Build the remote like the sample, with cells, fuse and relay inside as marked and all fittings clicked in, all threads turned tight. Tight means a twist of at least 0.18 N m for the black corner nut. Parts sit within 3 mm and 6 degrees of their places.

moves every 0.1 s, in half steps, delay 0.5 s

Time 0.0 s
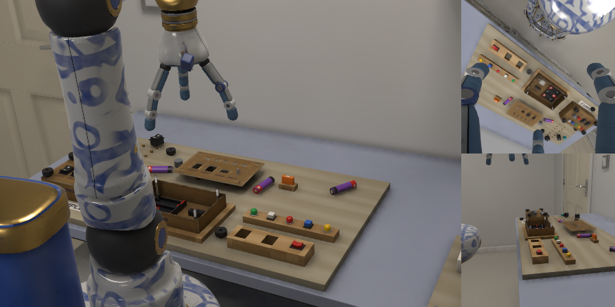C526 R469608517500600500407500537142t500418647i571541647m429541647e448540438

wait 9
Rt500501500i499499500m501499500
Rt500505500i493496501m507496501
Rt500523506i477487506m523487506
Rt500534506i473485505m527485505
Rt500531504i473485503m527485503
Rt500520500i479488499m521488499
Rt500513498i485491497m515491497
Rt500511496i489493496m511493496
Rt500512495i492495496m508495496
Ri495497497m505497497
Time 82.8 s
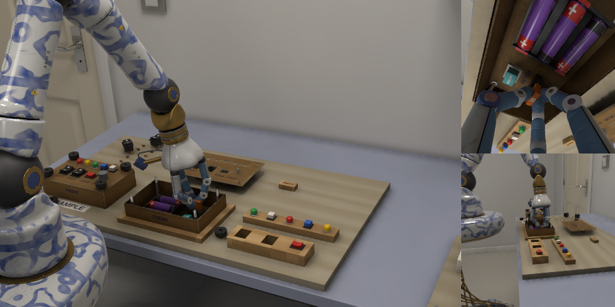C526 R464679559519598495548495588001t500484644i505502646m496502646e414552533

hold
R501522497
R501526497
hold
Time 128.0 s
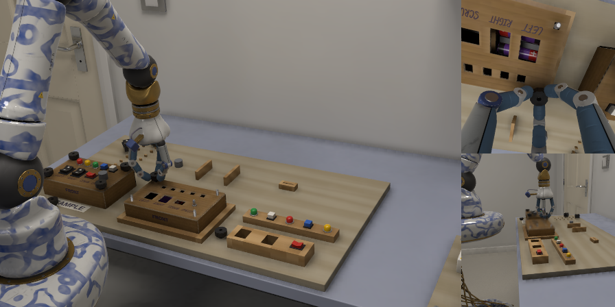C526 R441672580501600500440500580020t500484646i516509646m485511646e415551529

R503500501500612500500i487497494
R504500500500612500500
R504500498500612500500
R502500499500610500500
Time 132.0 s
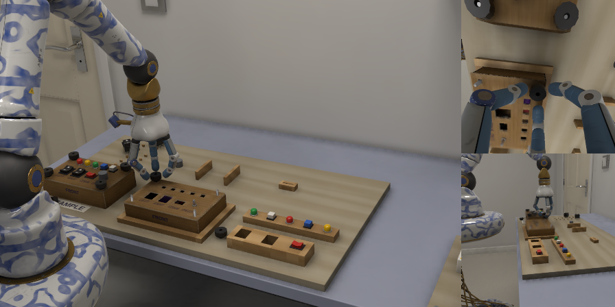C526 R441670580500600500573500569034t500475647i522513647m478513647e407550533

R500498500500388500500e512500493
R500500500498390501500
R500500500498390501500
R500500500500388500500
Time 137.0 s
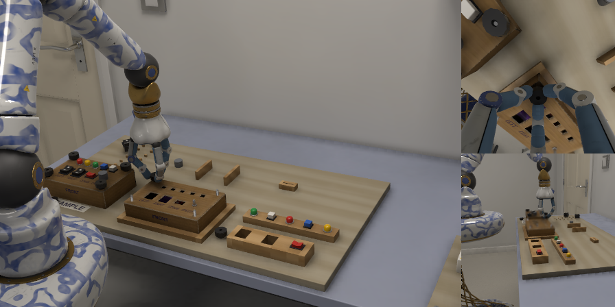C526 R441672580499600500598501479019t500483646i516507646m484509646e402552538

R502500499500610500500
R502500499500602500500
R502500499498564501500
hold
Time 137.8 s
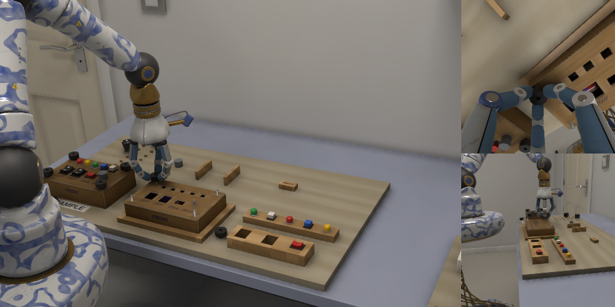C526 R441672580500600500475500403019t500483646i515508646m484509646e390556545

R500500500499508498500t500504498i494497498m505497498
R499498498500506500500t500499500i501500500m499500500
R501498497500494500500t500499500i501500500m499500500
R502496499500452500500t500499500i501501500m499500500
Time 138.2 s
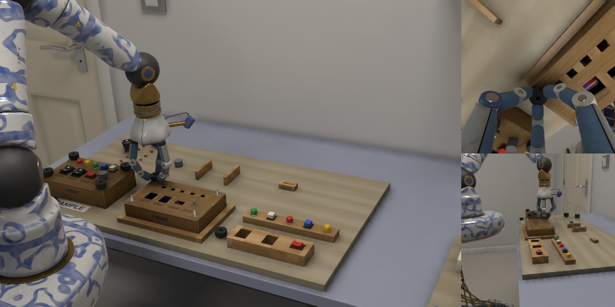C526 R441672580500600500469500405019t500483646i515508646m484509646e390557546

R500492500500410500500t500498499i502501499m499501499
R500492500500392500500t500494499i505503499m496503499
R500494500500388500500t500495500i505503500
R500498500500388500500
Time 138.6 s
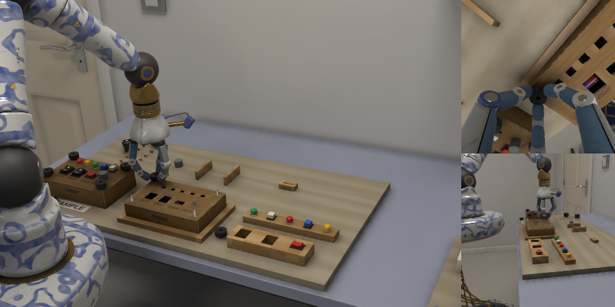C526 R441672580500600500465500406021t500482646i516508647m483510647e389557546

R500500500500390500500m499501501
R500500500500390500500t500499500
R500498500500388500500
R500498500500388500500e518496488
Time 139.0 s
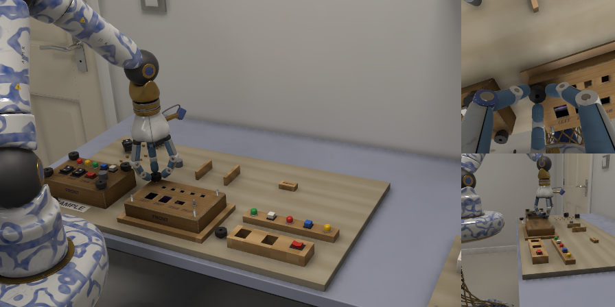C526 R441671580500600500531500405029t500477646i519510646m480511646e393554542

R500500500500388500500
R500500500500390500500
R502500499500390500500
R500500500500388500500
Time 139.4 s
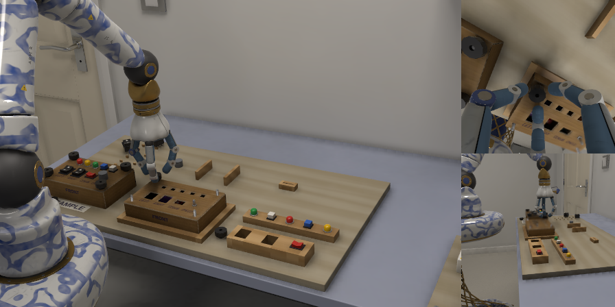C526 R441671580500600500592500460034t500475646i522512646m477513647e399552538

R500500500498388501500
R500500500498390501500
R500500500500390500500
R499498498500388500500
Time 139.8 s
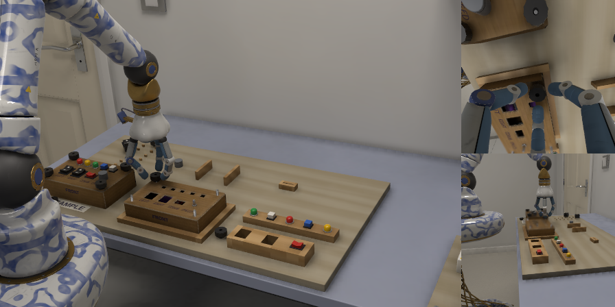C526 R441671580500600500595500533035t500475646i522512646m478513647e404551535

R499498498500388500500
R500500500500388500500
R500500500500390500500
R500500500500390500500
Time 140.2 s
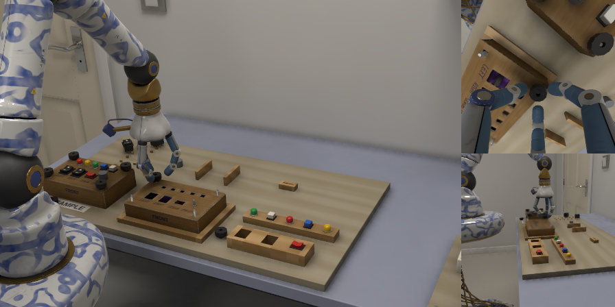C526 R441671580500600500538500592035t500475646i522512646m478513647e408550533

R500500500500388500500
R500500500500388500500
R500500500500390500500
R500502500500390500500
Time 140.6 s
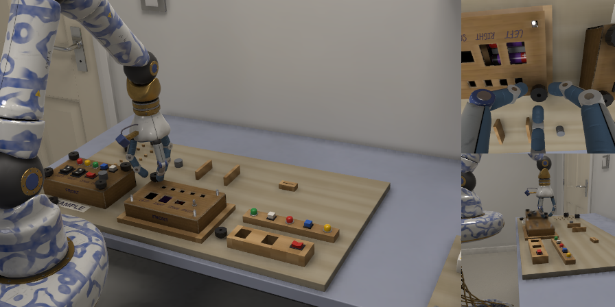C526 R441670580500600500446500584035t500475646i522512646m478513647e413550530

R502506499500388500500e518504495
R500506500500388500500
R500506500500396500500
R500504500500436500500
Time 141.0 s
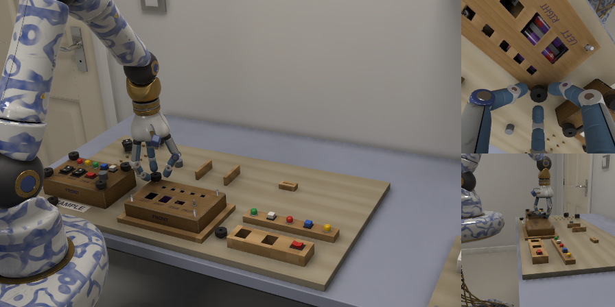C526 R441670580500600500401500516035t500475646i522512646m478513647e417550527

R500502500500478500500
hold
hold
Rt500502500i498499500m504498499
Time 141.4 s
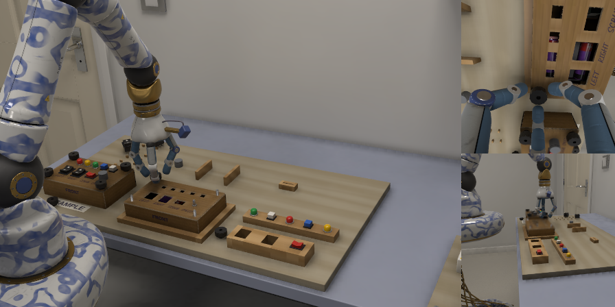C526 R441671580500600500417500445035t500475646i522512646m478513647e421551526

Rt500504500i496498500m505497499
Rm505497499
Rt500504500i496498500m504498500
Rt500504500i496498500m504498500
Rt500504500i496498500m499500500
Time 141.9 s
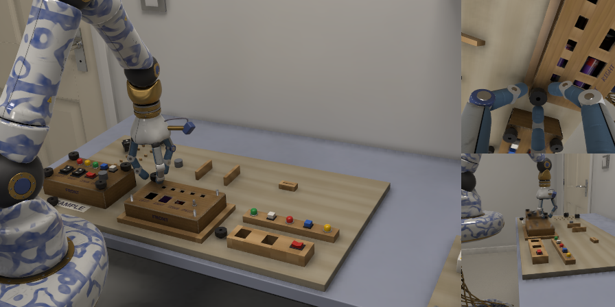C526 R441672580500600500436500423035t500475646i522512646m478513647e424552525

Rt500504500i496498500
Rt500499500i499500499m502499499
Rt500505498i493496496m511494496
Rt500509496i488493493m516491493
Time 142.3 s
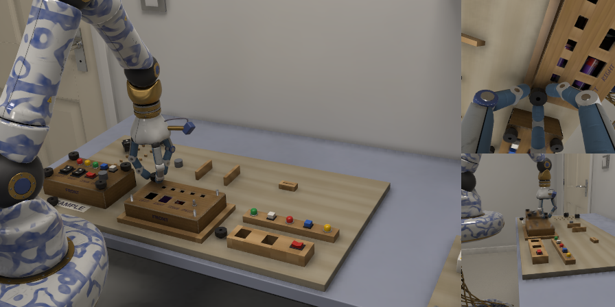C526 R441672580500600500436500423026t500479646i518510646m482510646e423552525

R500498500500508500500t500511495i486492492m516491492
R500500500500546500500
R500500500500588500500
R500500500500608500500i485494492
R500500500500610500500t500511494i483493491m517489490
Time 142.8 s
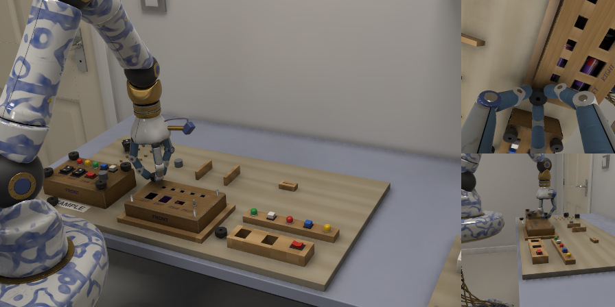C526 R441672580500600500436500423020t500482646i515509646m483509646e423552525

R500498500500610500500t500513494i481492490m518488489
R501498502500610500500t500513493i480491489m519487488
R501500502500610500500
R501500502500610500500
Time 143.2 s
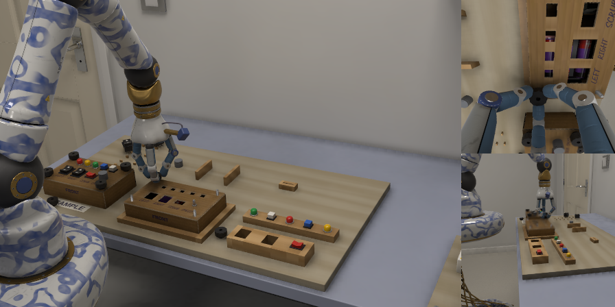C526 R441672580500600500409500459019t500483646i516507646m484510646e422551526

R501498502500610500500i479492489
R503498501500612500500
R503500501500612500500
R503500501500610500500
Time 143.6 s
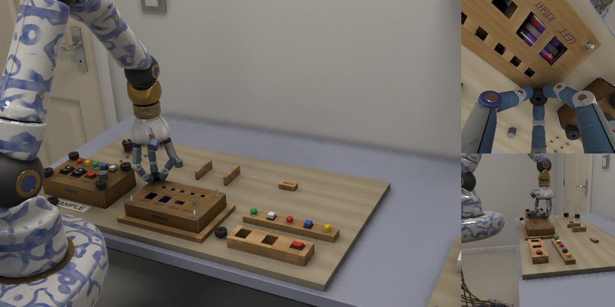C526 R441672580500600500405500531018t500484645i516507646m485510646e417551528

R503498501500610500500
R503500501498610501500i478494489m518486489
R503500501500610500500e474504516
R504500498500610500500
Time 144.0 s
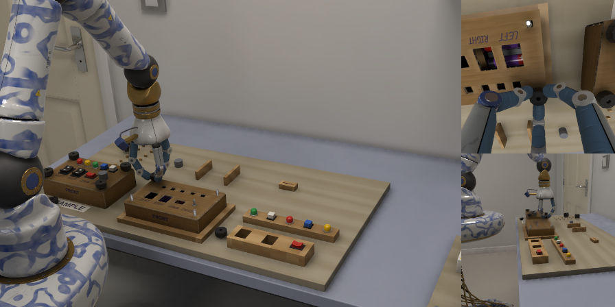C526 R441672580500600500469500595018t500483645i516507646m485510646e413551531

R504500498500610500500
R504500498500612500500
R504500498500612500500
R502500499498610501500
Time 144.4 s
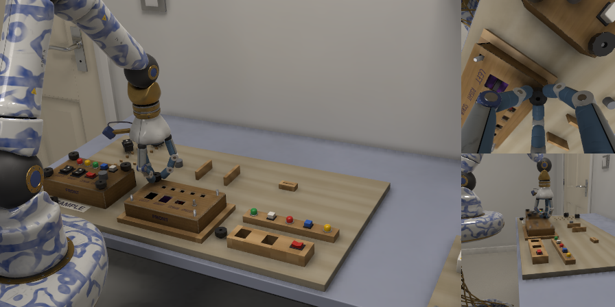C526 R441672580499600500550500586018t500483645i515507646m485509646e409551534

R501500497498610501500
R501500497500610500500i481494489m520489488
R501500497499610498500
R501500497500610500500e467512522
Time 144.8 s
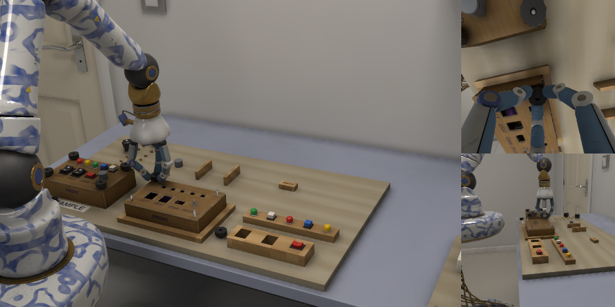C526 R441672580500600501598500520018t500482646i515507646m484508646e403552537

R499500498500610500500
R500500500500610500500
R500500500500610500500
R500500500500604500500
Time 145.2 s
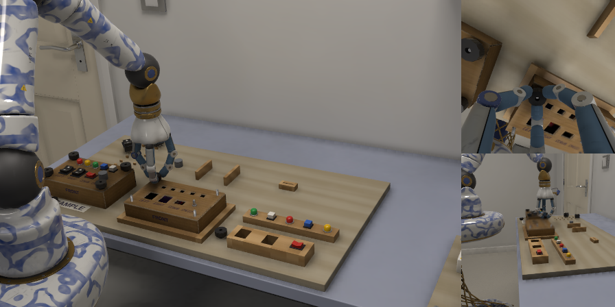C526 R441672580500600500580500440018t500482646i514508645m483508646e399553540

R500500500500564500500
R500500500499522498500
Rt500511495i484495492m518490489
R500500500500500500500t500509496i487496494m516492491
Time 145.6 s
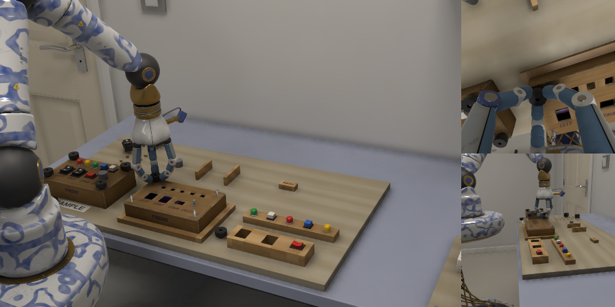C526 R441673580500600500520500402018t500483645i514508645m483508646e391556545

Rt500507497i490497496m512494494
R500498500500506500500t500502499i496499498m504498498
R500498500500510500500t500499500i500500499m500500501
Rt500499500i501500500m499500500
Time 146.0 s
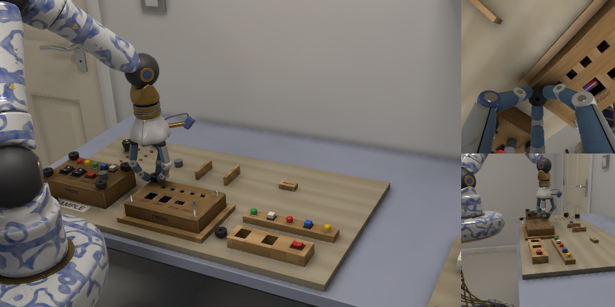C526 R441673580500600500470500405018t500483645i514508645m483508646e387558547

R500498500500494500500t500498500i501501500m499500500
R500494500500454500500t500498500i501501500m498500500
R500492500500412500500t500495500i504503500m496502500
R500492500500392500500i505503500
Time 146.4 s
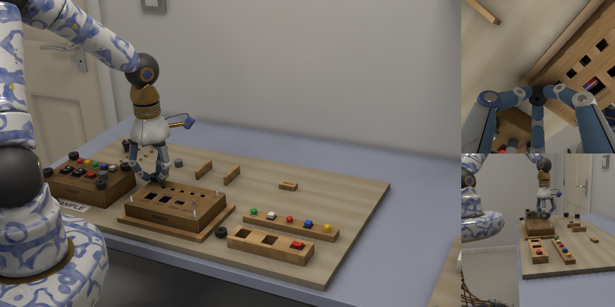C526 R441672580500600500468500405020t500482646i515508646m483509646e387558547

R500494500500388500500m498502500
R500498500500388500500t500498501
R500500500500390500500m500501500
R500500500500390500500
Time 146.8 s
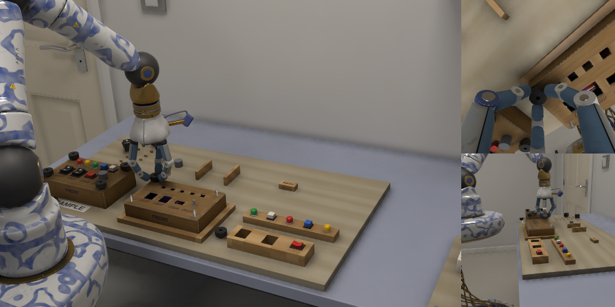C526 R441672580500600500489500401025t500479646i517509646m481510647e388557546

R502498499500388500500
R500498500500388500500
R500500500500390500500
R500500500500390500500
